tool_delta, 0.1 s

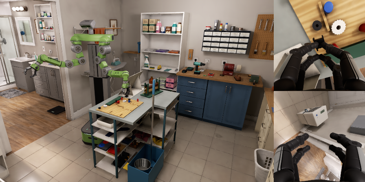R -1233 564 1994, -56 71 -44, -55 -71 -44, 53, tips 19 -34 146, 18 35 146, -18 35 146, -18 -34 146. L -130 826 2070, 0 100 0, -81 0 -58, 5, tips 18 11 147, 18 -9 146, -18 -6 146, -18 5 146. Base. Camera 896, 0 35 94, 100 -1 0

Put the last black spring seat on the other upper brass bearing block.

R500500500500500500501t500500500i500500500m500500500r500500500 L538515477500500507495t500491496i500514494m500513494r500488494 B500500500
